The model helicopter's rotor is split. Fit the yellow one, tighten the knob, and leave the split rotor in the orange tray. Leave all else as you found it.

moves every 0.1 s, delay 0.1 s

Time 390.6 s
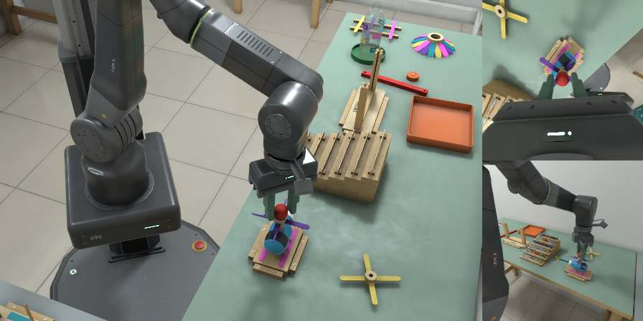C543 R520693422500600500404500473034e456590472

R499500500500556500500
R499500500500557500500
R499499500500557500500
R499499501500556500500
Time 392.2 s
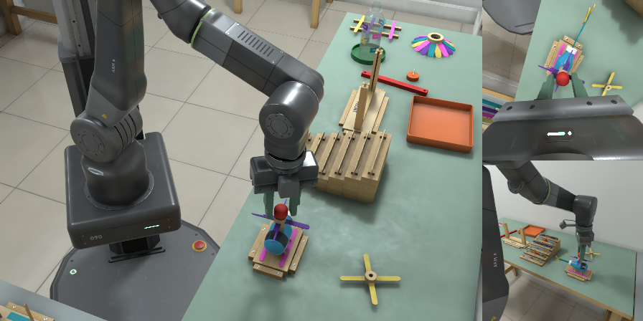C543 R521693422499600500600501507034e456590472

R499499500500556499500
R499499500500557500500
R499499500500557500500
R499500501500556500500
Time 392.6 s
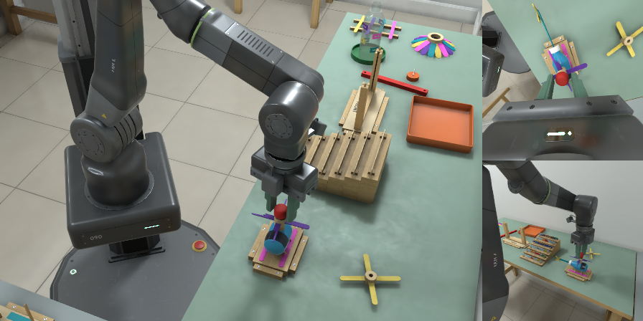C543 R521693422500600500579500439034e456590472

R499500501500556500500
R499499500500556500500
R499499500500546500500
R499499500500524500500
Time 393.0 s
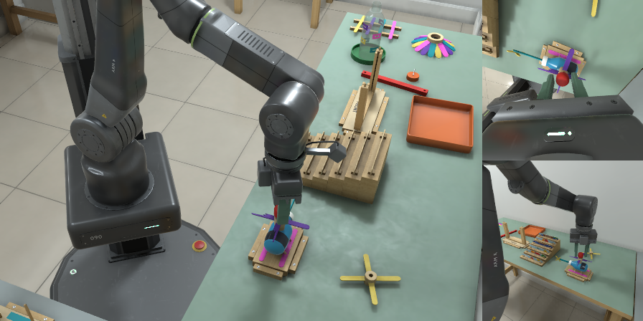C543 R521693422500600500497500400034e456590472

R499500500500507500500
hold
hold
R499499500500500500466
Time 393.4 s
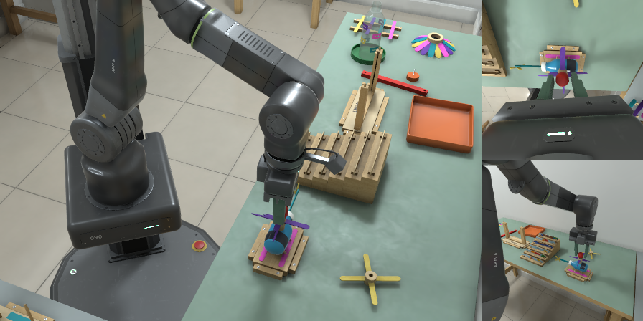C543 R521693422500600500475500403034e456590472

hold
hold
hold
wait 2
R499499501500489500500
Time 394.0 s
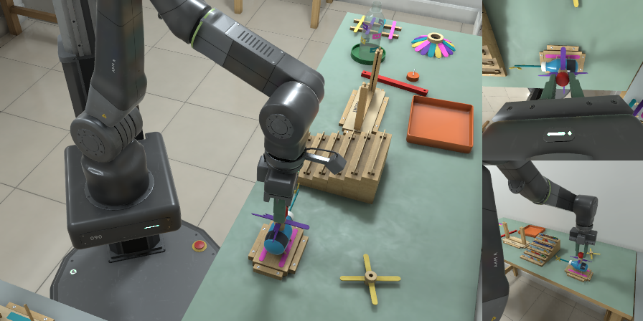C543 R521693422500600500475500403025e456590472

R499499501500467500500
R499499500500451499500
R499499500500445499500
R499499500500444500500
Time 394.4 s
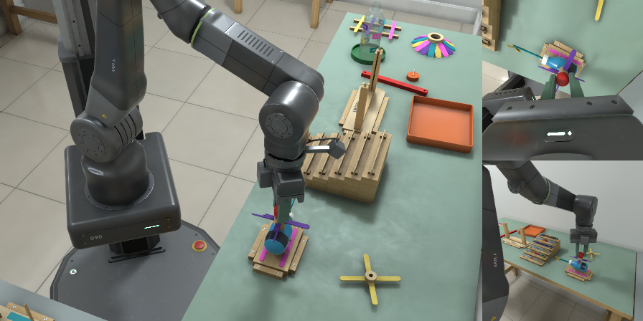C543 R521693422500600500527500404025e456590472

R499500500500443500500
R499499500500443500500
R499499500500443500500
R499499500500444500500
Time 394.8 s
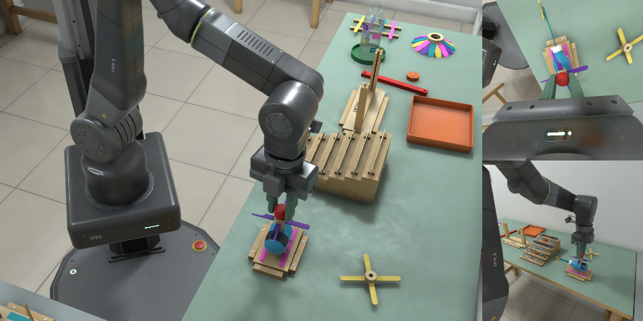C543 R521693422500600500590500456025e456590472

R499499500500444500500
R499500500500443500500
R499500500500443500500
R499499500500444500500
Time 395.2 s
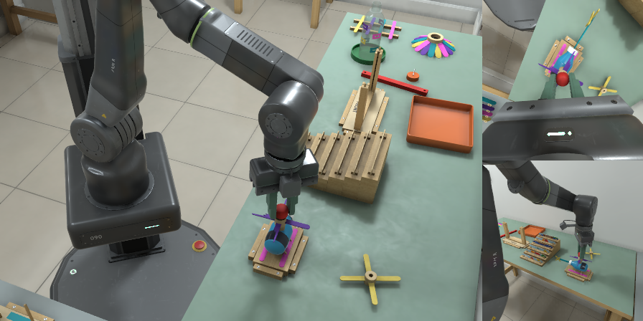C543 R521693422500600500593500537025e456590472

R499499500500444500500
R499499500500443500500
R499499500499443500500
R499499500499443500500
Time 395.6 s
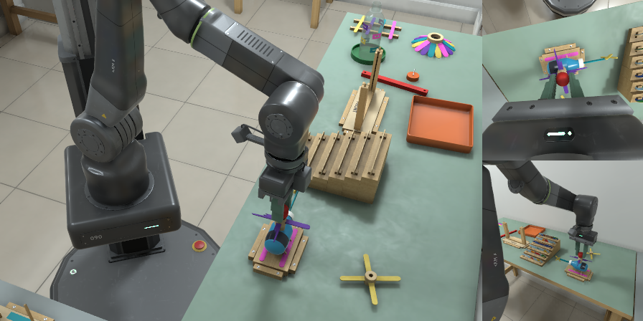C543 R521693422500600501545499589025e456590472

R499499500500444500500
R499499500500444500500
R499499500499443500500
R499499500499443500500
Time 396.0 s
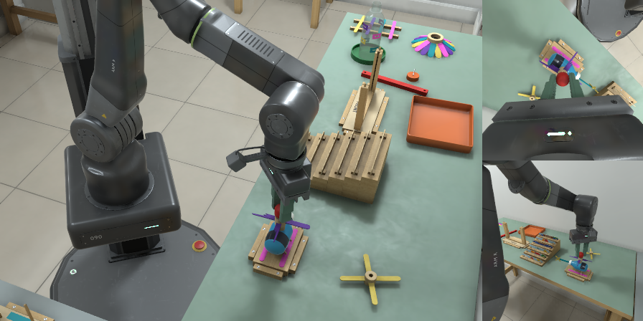C543 R521693422500600500454500589025e456590472

R499499500500444500500
R499499500500444500500
R499499500500443499500
R499499500500443499500
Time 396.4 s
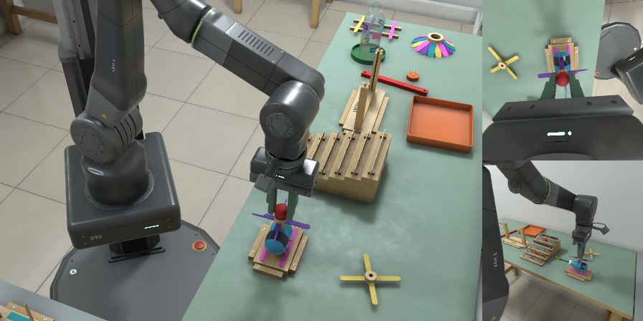C543 R521693422500600500403500525025e456590472

R499499500500444500500
R499499500500444500500
R499500500500443500500
R499499500500454500500
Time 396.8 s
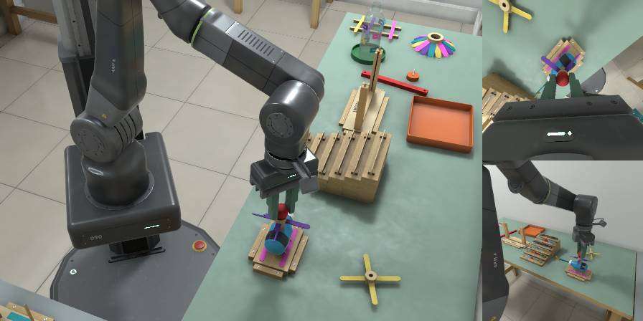C543 R521693422500600500416500445025e456590472

R499497501500476500500
R499495501
R499495500
hold
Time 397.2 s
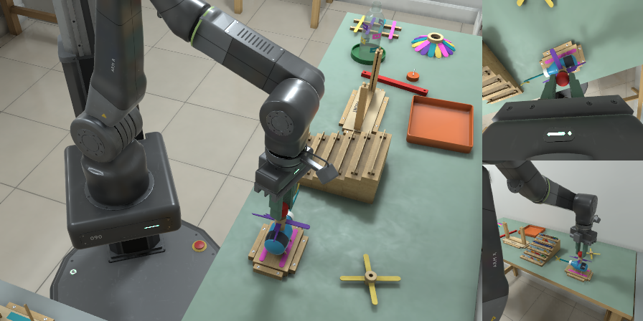C543 R521692422500600500438500422025e456590472

R499498500500500500500
hold
hold
hold
R498492499500501500500
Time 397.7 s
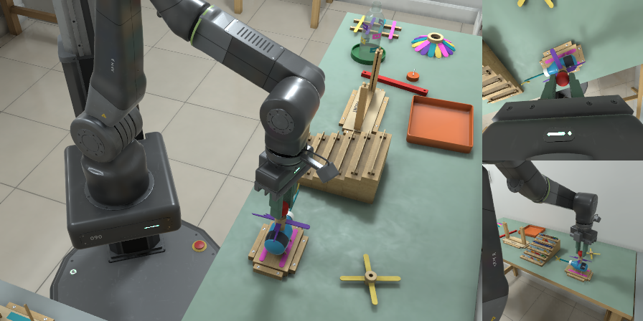C543 R521691422500600500438500422025e456590472

R497485495500503500500
R492485482500507499500
R487492468500510500500
R484504458500511500500
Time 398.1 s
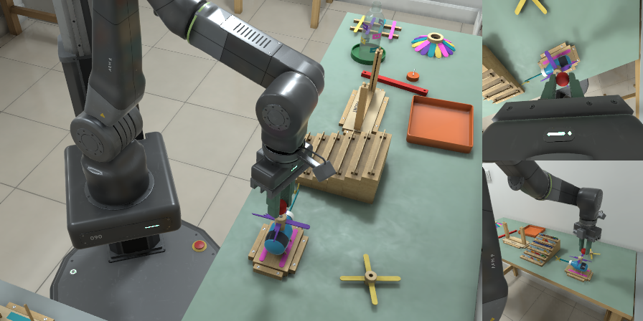C543 R519686417500600500432500426025e454590472

R483514455500511500500
R483522456500511500500
R485529460499511500500
R487538468499511500500
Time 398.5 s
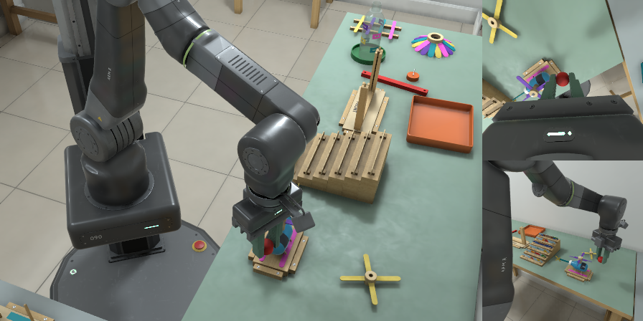C543 R513692400500600501422501437025e458592463

R490543476499511500500
R493542485499510500500
R496538493499508500500
R498529498500505500500
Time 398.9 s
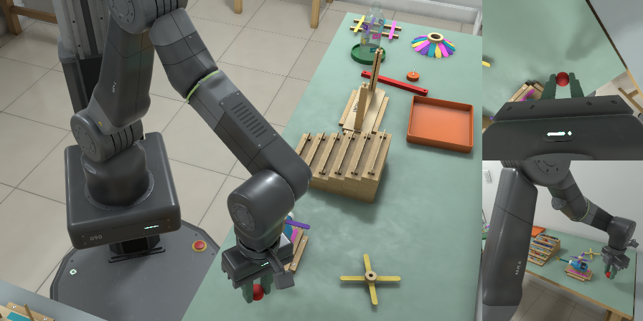C543 R509711389500600500413500451025e465598452

R499520500500502500500
R500511501
R500506501
R499502501
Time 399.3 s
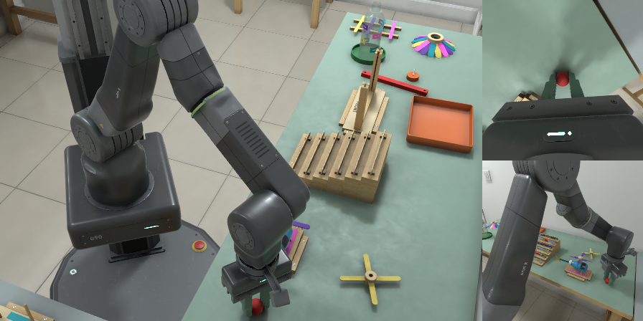C543 R509719388500600500411500454025e469601448

hold
hold
R499500501500501500516
hold
hold
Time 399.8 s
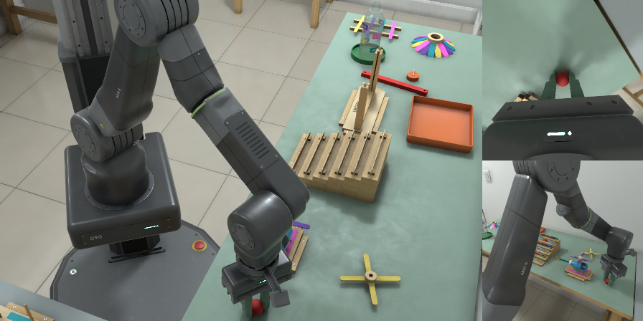C543 R509720388500600500411500454025e469601447

hold
hold
hold
R499495500
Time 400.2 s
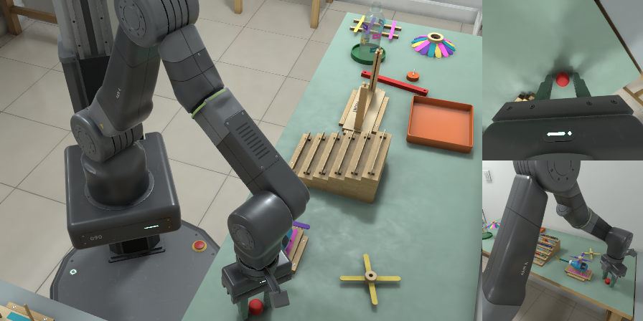C543 R509720388500600500411500455041e469602447

R499488500
R499478501498499499500
R501467501495499497500
R502459505492498495500
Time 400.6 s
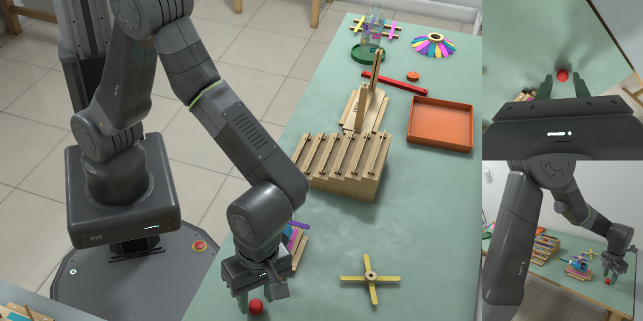C543 R509714388501600498411500454041e467600449

R504455510490497494500
R507457518488497493500
R511462526488498493500
R513469534488498493500
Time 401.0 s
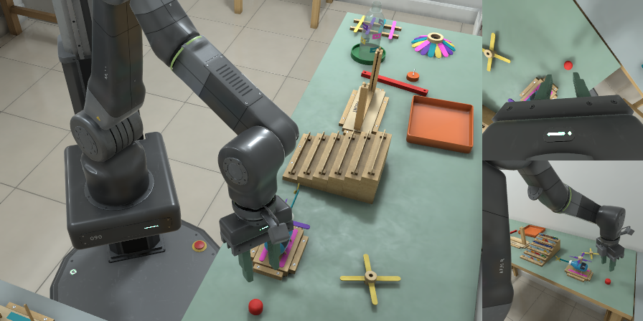C543 R512695394511598483413501451041e456592463

R514477539489497494500
R515484543489497494500
R516491543488497493500
R513501537488497493500
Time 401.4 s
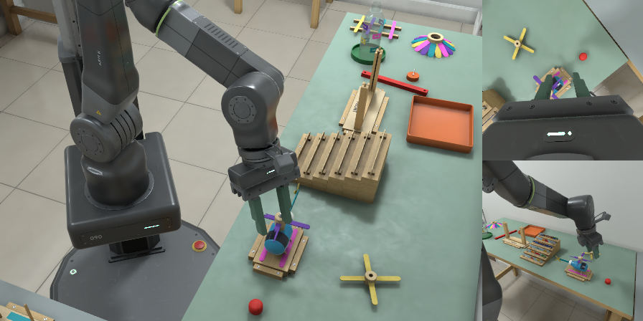C543 R518686411520592467415500447041e444587478

R510512525490498493500
R506519514493498495500
R502519506
R500515501
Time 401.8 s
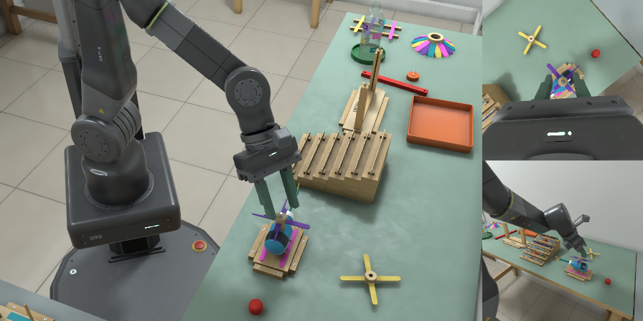C543 R522692421529585456417499445041e440586482

R500510499
R499505499
hold
hold
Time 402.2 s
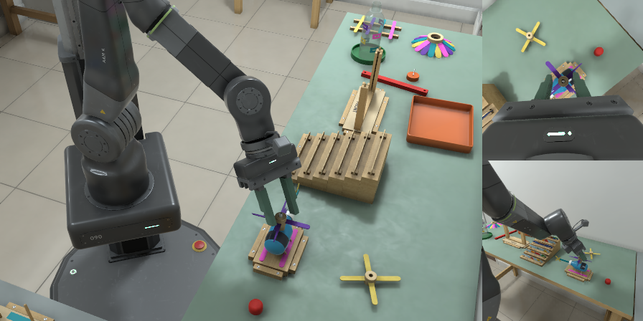C543 R522695421529585456417500445041e444587481

hold
R499499500500500500477
hold
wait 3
R500500500500500500495
